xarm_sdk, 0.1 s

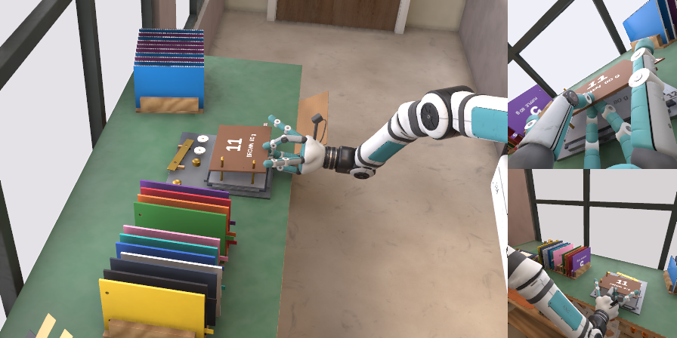R 632 -466 67, 99 10 5, 5 -3 -100, 1, tips 0 -8 146, 96 -31 143, 6 7 146, -6 7 146, -100 -33 140. Base. Camera 462 921 1076, 11 -78 -61, -98 -19 6
arm.set_servo_cartesian([631.5, -466.2, 66.7, -87.3, -2.2, -84.6])
arm.set_gripper_position(8)
arm.move_thumb(0.0, -8.2, 145.6)
arm.move_index(95.8, -31.1, 142.7)
arm.move_middle(5.6, 7.0, 146.1)
arm.move_ring(-5.7, 6.8, 145.6)
arm.move_little(-100.4, -32.8, 139.7)
base.move(0.0, 0.0, 0.0)

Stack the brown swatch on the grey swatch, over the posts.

arm.set_servo_cartesian([631.7, -465.9, 57.2, -87.2, -2.3, -84.7])
arm.set_gripper_position(45)
arm.move_thumb(0.0, 13.4, 130.1)
arm.move_index(100.1, -31.9, 139.6)
arm.move_middle(-6.2, -8.2, 133.9)
arm.move_ring(8.2, -9.2, 131.5)
arm.move_little(-100.2, -32.8, 139.8)
base.move(0.0, -0.2, 0.0)
